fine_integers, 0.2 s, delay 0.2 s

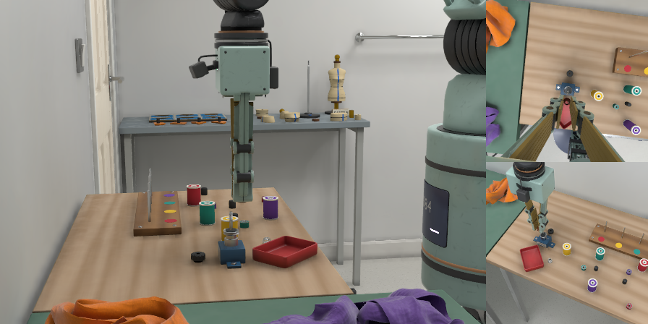R 555 165 132, 1 0 -100, -1 -100 0, 16. Camera 683 1279 389, -11 -98 -19, -99 12 -1
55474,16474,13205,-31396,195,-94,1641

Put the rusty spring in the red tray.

48349,16630,11276,-31417,1190,59,1376
